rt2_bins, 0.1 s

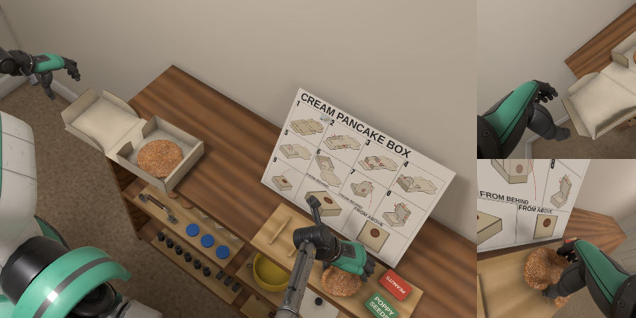R 547 -492 797, 0 0 -100, 64 -77 0, 71, tips 15 3 126, 21 86 126, 4 91 125, -12 88 121, -28 89 109. L 477 420 899, 8 -1 -100, -100 3 -8, 74, tips 15 -2 125, 21 -91 125, 4 -91 125, -13 -92 122, -28 -94 108. Base. Camera 13 -578 1948, 45 35 -82, 61 -79 0

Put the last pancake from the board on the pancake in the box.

0 128 128 130 128 128 128 115 128 129 128 128 127 128 128 127 128 128 126 128 128 126 128 128 128 128 128 128 128 58 128 128 128 128 128 128 128 128 128 128 128 128 128 128 128 128 128 128
